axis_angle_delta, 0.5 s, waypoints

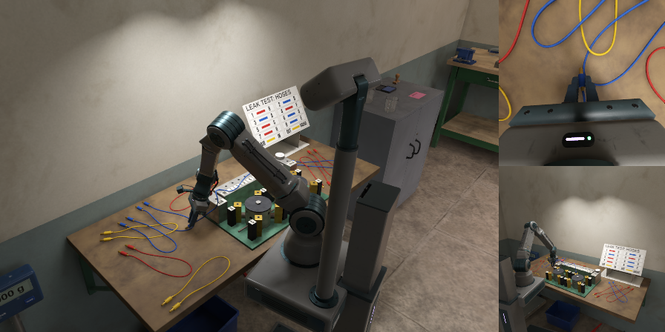R 551 17 47, 21 25 -94, 79 -61 1, 12. Base. Camera -320 988 1094, 45 -73 -52, -85 -53 1

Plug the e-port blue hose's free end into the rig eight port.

position: -6.2 -8.6 16.0; rotation: -0.54 -0.44 0.72 33.2; gripper: 0.0
base: 0.0 0.0 0.0
